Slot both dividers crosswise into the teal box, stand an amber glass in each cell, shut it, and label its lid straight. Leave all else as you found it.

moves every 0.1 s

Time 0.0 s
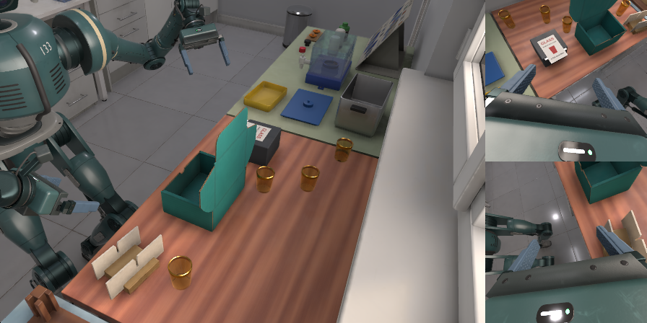C540 R418648399537568563584504446110e329641357 L482630520536567436409510459110e423651584

hold
B501502498
B503508492
B506516485
B509523479
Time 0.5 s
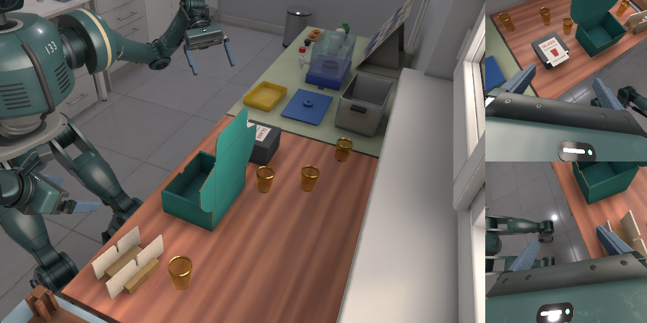C540 R420648399539568562583504444110e329641360 L487630518534567434408510462110e429651585

B512528474
B513531471
B513531471
B512529473
B510524476
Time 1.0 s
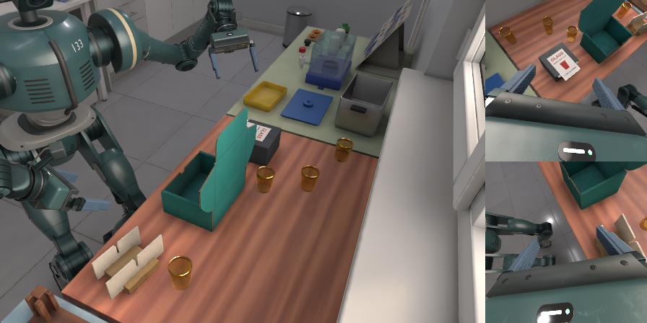C540 R426648401545568558576504435110e332641371 L505630513527567431404510472110e454651585

B508519481
B505512489
hold
hold
hold
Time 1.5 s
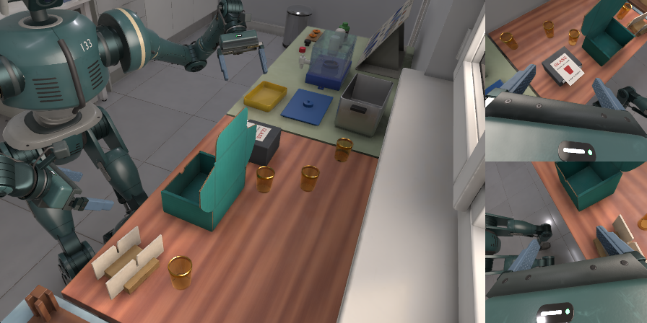C540 R427648402547568556574504433110e332641376 L509630511525567430404510475110e463651584

hold
hold
hold
R503506487495498504460
R507512474489496507460
R509514468487495508460
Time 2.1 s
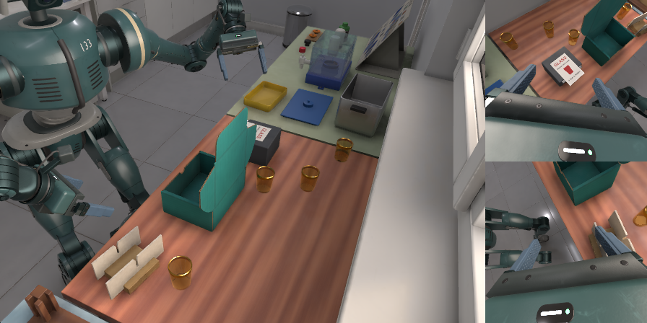C540 R429650396542574552576503435101e337640374 L509630511525567430404510475110e462651584

R509514467487495509460
R509513466486496509460
R509513467486496509460
R507512471488496508460
R506510475490496507467
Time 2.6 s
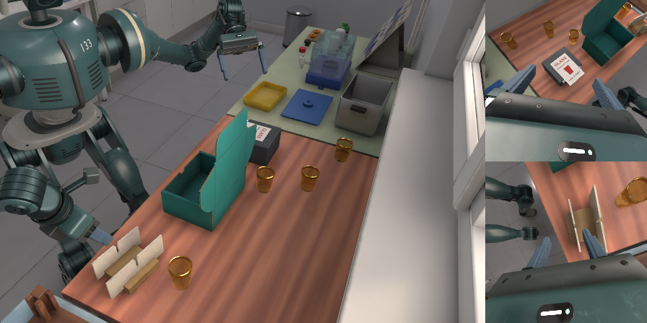C540 R434658379524591535581501442056e351634373 L509630511525567430404510475110e462651584

R504506483493498504500
R503504490496499502500
R501502495498499501500
hold
R500500500499500500500
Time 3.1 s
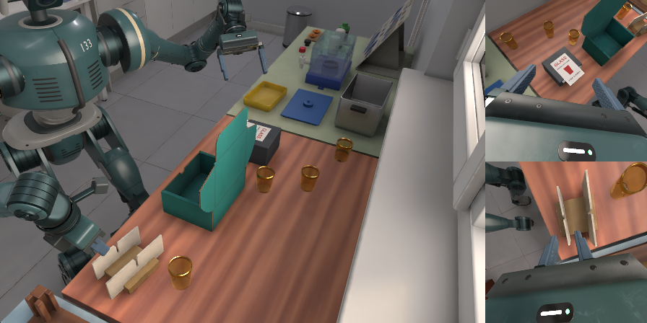C540 R435660373519594529583500444032e354632373 L509630511525567430404510475110e462651584

hold
hold
R502511503500501500500
R504521506
R504523507501501500500
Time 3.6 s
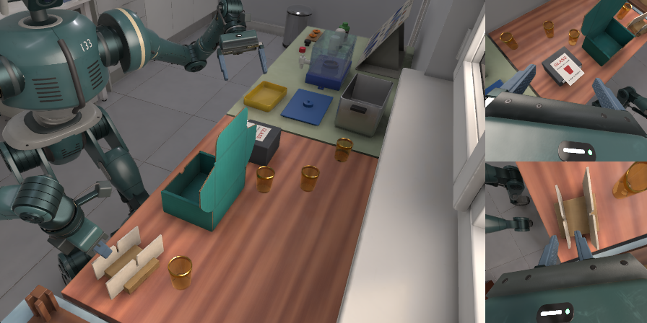C540 R436664375519594528582500443032e354634374 L509630511525567430404510475110e462651584

R504519506
R504518505
R503516505
R502509503
R501503501
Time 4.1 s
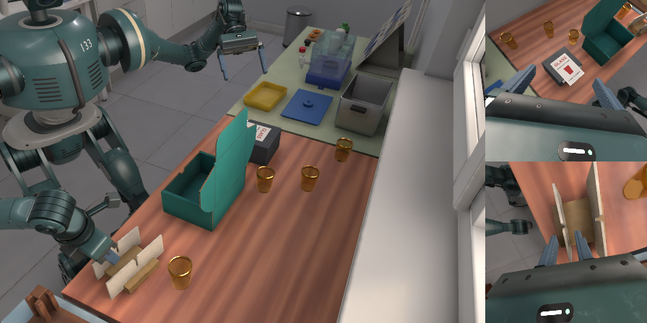C540 R437673377519594528582500443032e354638375 L509630511525567430404510475110e462651584

hold
R499500500500500500468
hold
hold
hold
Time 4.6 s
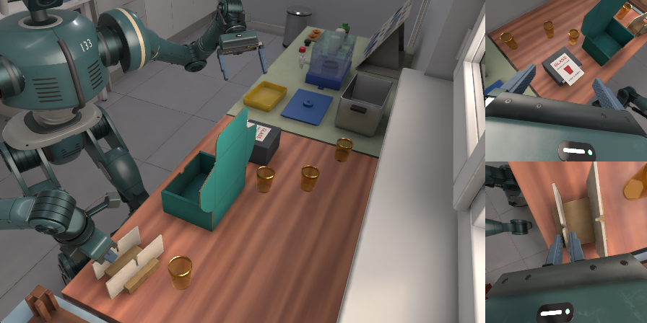C540 R437673377520594528582500443010e354638375 L509630511525567430404510475110e462651584

hold
hold
R501497500 L499499498499501500460
R501485500 L493497489494503501460
R501471501 L487494479488506502460
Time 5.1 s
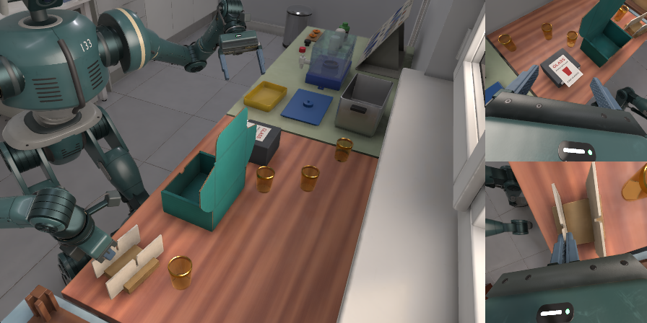C540 R438670377520594528582500443003e355637375 L508630509523565427403509476096e462652584

R504463509504499497500 L483492474485508502460
R508462518510499494500 L482492473485508503460
R511467524514499492500 L483492474486507503460
R513471527516498491500 L483491474485508502463
R514474529517497491500 L483491474485508502500
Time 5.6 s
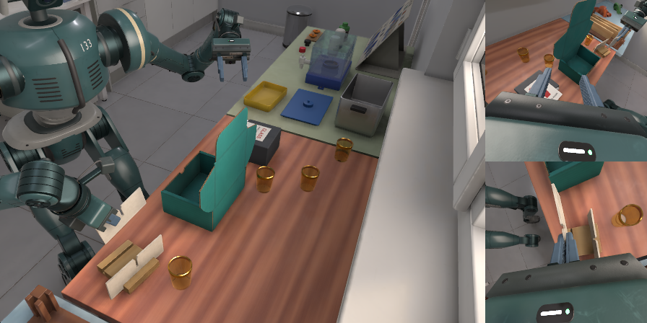C540 R442652387529584546583501445003e358634374 L499625494509542410401500490051e461659578

R514475529516498491500 L484491475485508503500
R514474529516498490500 L483491475485508503500
R513473529517498490500 L483491475485508502500
R513473529517498490500 L483492475485507502500
R513473528516498490500 L483492476485507503500
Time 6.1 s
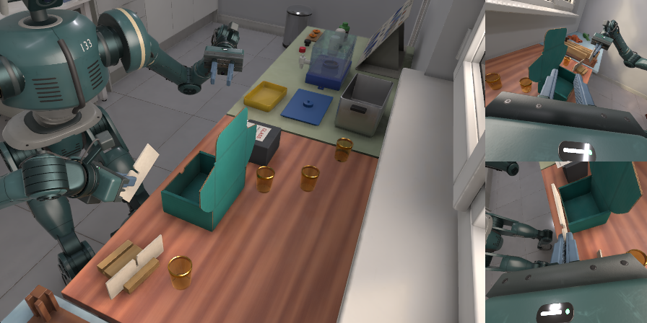C540 R449637403539560570586503449003e362639377 L490620480494516401400495505032e459668569

R512473528516498491500 L483491476485508503500
R512472528517498491500 L483491476485508502500
R513472527517498490500 L483491476485508502500
R512472527516498490500 L483491477486508503500
R512472527516497490500 L483492477486508503500
